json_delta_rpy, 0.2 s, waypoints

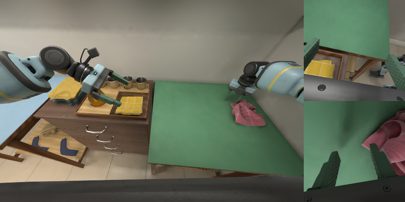R 613 -508 39, -1 0 -100, -63 -78 1, 50. L 482 111 233, -7 -81 -58, -100 8 1, 110. Base. Camera 191 -1 510, 66 -1 -75, -2 -100 0

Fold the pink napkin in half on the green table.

{"right": {"position": {"x": -8.0, "y": -9.6, "z": -28.6}, "rotation": {"roll": -0.5, "pitch": 0.5, "yaw": 0.0}}, "left": {"position": {"x": 0.4, "y": 0.1, "z": -0.4}}, "base": {"forward": 0.0, "left": 0.4, "turn_left": 0.0}}
